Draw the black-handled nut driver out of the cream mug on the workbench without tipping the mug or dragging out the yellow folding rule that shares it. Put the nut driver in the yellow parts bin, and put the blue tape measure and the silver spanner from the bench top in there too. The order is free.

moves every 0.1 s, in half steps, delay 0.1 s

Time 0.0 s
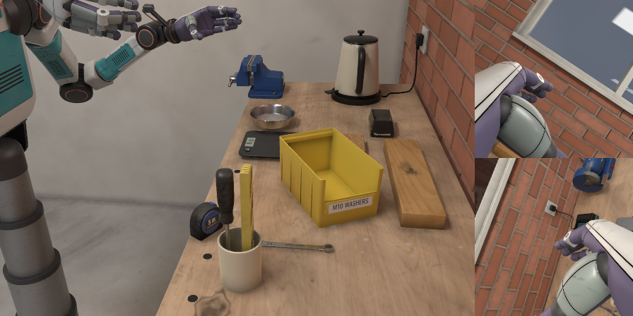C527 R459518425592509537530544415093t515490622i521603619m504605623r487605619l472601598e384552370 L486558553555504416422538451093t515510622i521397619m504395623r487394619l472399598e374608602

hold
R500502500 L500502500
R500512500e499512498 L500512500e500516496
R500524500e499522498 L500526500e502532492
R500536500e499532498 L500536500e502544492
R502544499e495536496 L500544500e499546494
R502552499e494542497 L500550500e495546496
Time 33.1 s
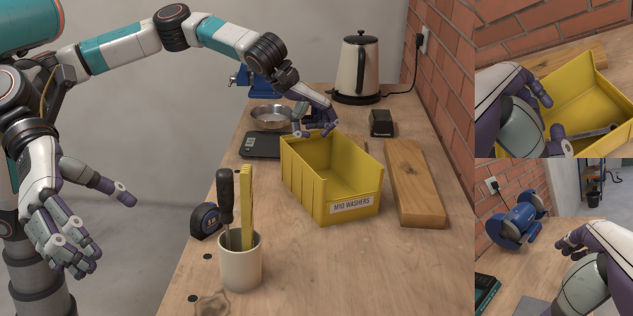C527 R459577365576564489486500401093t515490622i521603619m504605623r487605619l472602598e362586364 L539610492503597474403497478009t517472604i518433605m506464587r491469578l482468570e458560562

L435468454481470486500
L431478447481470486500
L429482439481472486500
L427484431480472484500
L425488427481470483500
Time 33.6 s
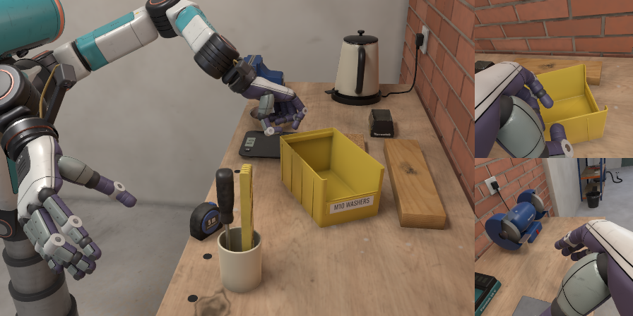C527 R459577365576564489486500401093t515490622i521603619m504605623r487605619l472602598e362586364 L521602479525589461412504452009t517472604i518433605m506464587r491469578l482468570e456552561

L424490421482470485500
L423492420481472486500
R497498499 L422492418482472485500e494488403
L424494419482472485500e487492390
L428496417482472485500e484504390
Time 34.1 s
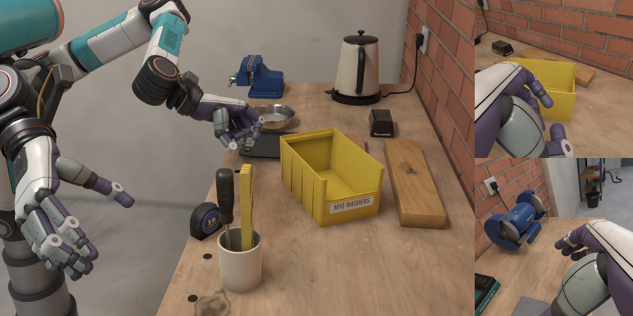C527 R458577364576564489486500401093t515490622i521603619m504605623r487605619l472602598e361586364 L501599458549576457429506430009t517472604i518433605m506464587r491469578l482468570e455548539

R501500502 L431498417483474486500e490536393
L437498425484476488500e494556403
L447502434487480489500e486548414
L461502446490484490500e479532427
L472502458492488493500e479516445
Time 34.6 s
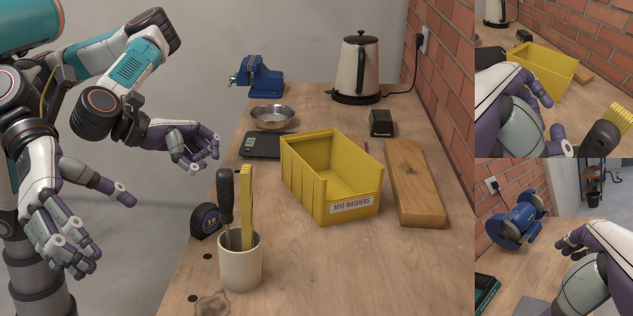C527 R459577365576564489486500401093t515490622i521603619m504605623r487605619l472602598e362586364 L484598437567562460448501415009t517472604i518433605m506464587r491469578l482468570e451556512

L486504476e486506471
Le497506490
hold
hold
L497498502499500498500
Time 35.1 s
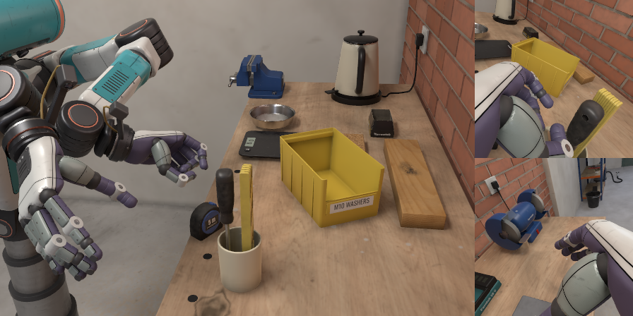C527 R459577365576564489486500401093t515490622i521603619m504605623r487605619l472602598e362586364 L481598431571559462453500412009t517472604i518433605m506464587r491469578l482468570e448559504

R500498500
R500500500 Lt501500501i500499502
L500498500t501505506i499491509m499494510
Lt502518515i499479514m498479526
R500498500 Lt499530516i502470511m499449534
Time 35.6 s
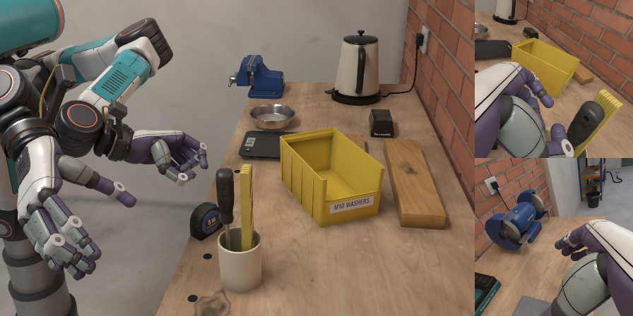C527 R459577365576564489486500401093t515490622i521603619m504605623r487605619l472602598e362586364 L480598431571558462453500412011t518473606i518430609m506463589r491469578l482468570e448559504

Lt498530511i506474505m501441525
R501498502 Lt498521504m502458512
Lt500511501i504494499m502475501
hold
Lt498502500
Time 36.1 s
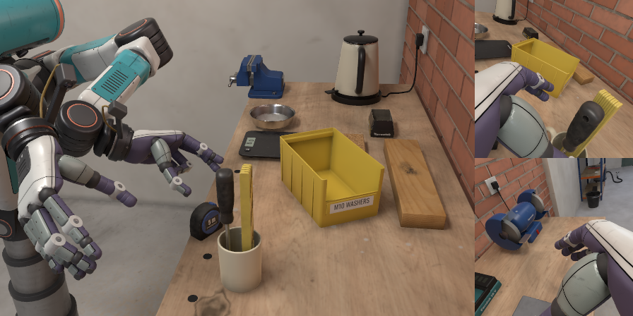C527 R459577365576564489486500401093t515490622i521603619m504605623r487605619l472602598e362586364 L480598431571558462453500412093t517508622i523397619m506401624r491469578l482468570e448559504

L507506496t498496500i501503501m500502499
L521516488t498492500i501506502m500507500
L531526482t499489500i500509503m500510500e505536488
L536528482t500490500i500510503m500511500e509548491
L532526484t500490500i500510502m500511500e508550489
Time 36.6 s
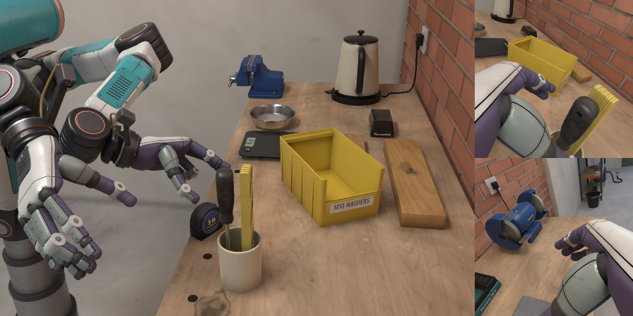C527 R459577365576564489486500401093t515490622i521603619m504605623r487605619l472602598e362586364 L484601429572559462453500412085t515502622i524402621m507402623r491469578l482468570e449563503

L524522486t500490499i500511501m500511499e502538492
L514514492t500491500i500505501m500504500e501522493
L505504497i500505500m500504500
R501500502 Lt500501500i500502500
R501502502 Lt500490499i499508500m500509499r500501497l501500498
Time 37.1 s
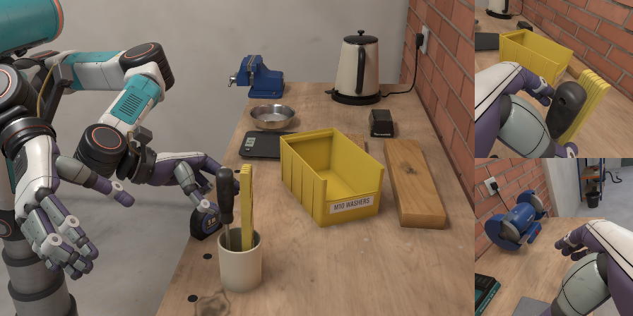C527 R459576364576564489486500401093t515490622i521603619m504605623r487605619l472602598e362586364 L490606425571559462453500412059t515489622i524415623m506414623r491469578l482468570e449571500

L501498502t500503500i500499500m500502500r500500499l500500501
Lt499500500i500500499
R500498500 Lt500497500i500501500m500503500r500500499l500500501
L498498501t500501500i500499500m500502500r500500501l500500501
Lt500498500i500501500m500505500
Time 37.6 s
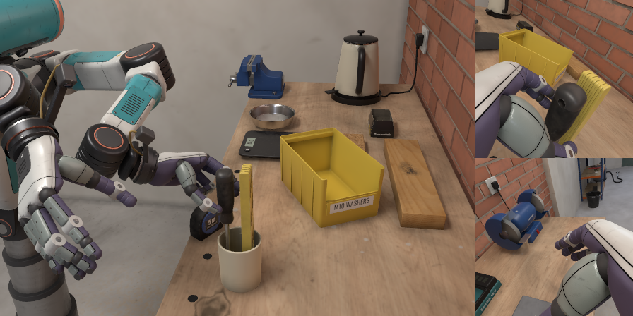C527 R459577365576564489486500401093t515490622i521603619m504605623r487605619l472602598e362586364 L491606426571558462453500412054t515487622i523418623m506419623r491469578l482468570e449571501

L497498499t500497500i500504500m500505500
Li500503500m500505500r500500499
Li500505500m500505500r500500499
Lt500498500i500505500m500505500
L498498501t500498500i500505500m500505500
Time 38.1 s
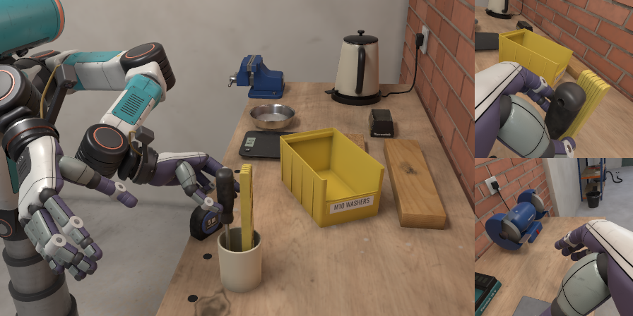C527 R460577364576564489486500401093t515490622i521603619m504605623r487605619l472602598e362586364 L491606426571559462453500412044t515483622i523422623m506426623r491469578l482468571e449571501

Lt500498500i500505500m500505500
Lt500496500i500506500m500505500
Lt500495500i500506500m500505500
Lt500495500i500506500m500505500
Lt500499500i500506500m500501500
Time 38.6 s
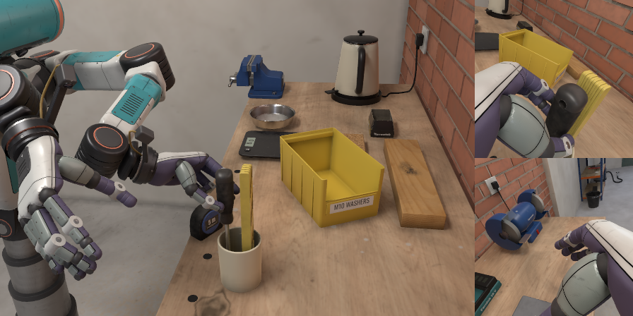C527 R459577365576564489486500401093t515490622i521603619m504605623r487605619l472602598e362586364 L490606426572558462453500412032t515479622i523431623m506434623r491469578l482468571e449571501

Li500506500
Lt500496499i500502500m500503499
Lt501486497i499505499m500507498r500501498l501500499
Lt502477493i499508498m499510496r500501496l502501496
Lt502473491i498512497m499512495
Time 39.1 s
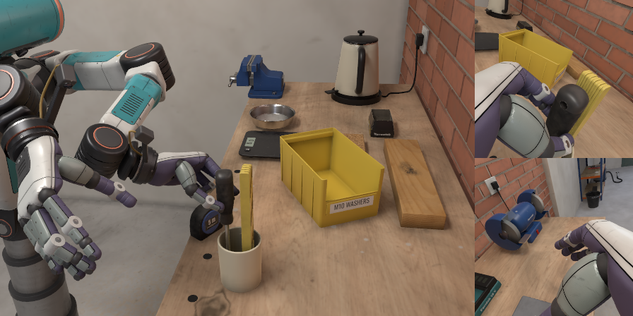C527 R459577364576564489486500401093t515490622i521603619m504605623r487605619l472602598e362586364 L490606426571558462453500412028t515478622i523435623m507435623r492469578l482468570e449571501

L499496503t502475492r500501496l502501496
L499480503m500513495r500501496l502500496
L500458500i499512497r500501496l501501496
L500442500r500501496l501501496
L498434501m499513495r500501496l501501496
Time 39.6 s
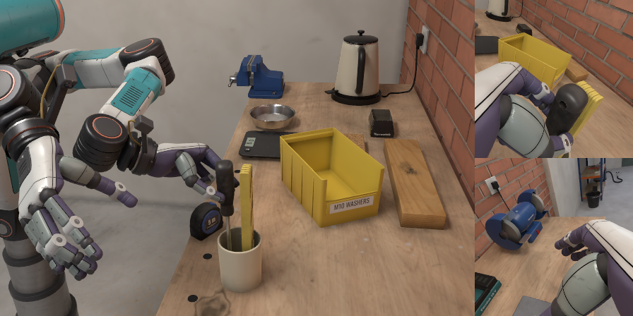C527 R460577364576564489486500401093t515490622i521603619m504605623r487605619l472602598e362586364 L491601426571559462453500412027t515477622i523436623m507436623r492471572l484470563e449568501

R497498502 L496428500t503475492r500501496
L496428500r500501496
L501436502r500501496l500499499
L502446503
L499466503
